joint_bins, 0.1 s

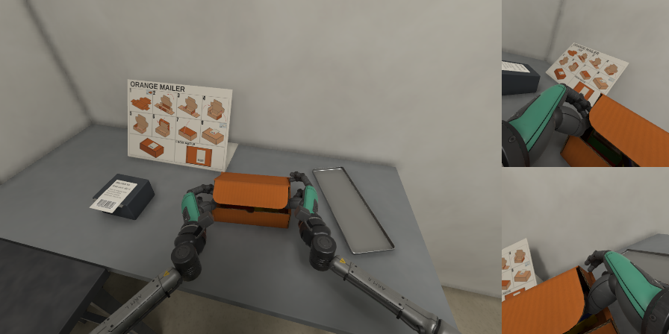R joints 9 35 -43 103 -57 -40 155, 533 -119 946, 74 57 -36, 67 -68 28, 78, tips 15 0 124, 23 97 122, 6 88 125, -10 41 64, -22 40 58. L joints 7 27 -42 102 -59 -43 149, 526 84 943, 76 -53 -37, -64 -72 -28, 2, tips 19 -37 123, 25 -57 126, 7 -51 125, -10 -43 56, -22 -42 51. Torso joints 359. Base. Head -2 40. Camera 97 -4 1424, 74 -3 -67, -4 -100 0

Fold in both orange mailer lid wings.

128 128 128 128 128 128 128 188 128 129 128 128 128 128 128 128 128 128 128 128 128 128 128 128 128 128 128 128 128 128 0 128 128 128 128 128 128 128 128 128 128 128 128 128 128 128 128 128 128 128 128 128
